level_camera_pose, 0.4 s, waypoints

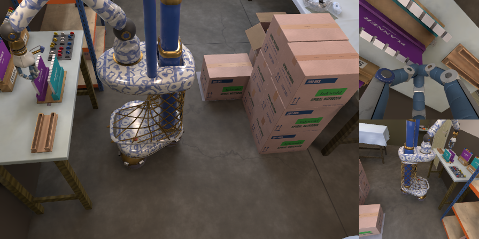R -651 981 951, -1 100 0, 25 0 -97, 0, tips 0 -7 146, 4 2 145, -8 4 145. Base. Camera 1915, 4 80 59, 100 -6 0
R337745488499600500525500403000t500500500i500500500m500500500 B500500500

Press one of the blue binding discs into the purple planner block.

R337745488500600500534500406022t498523484i481488485m525481477 B499500500
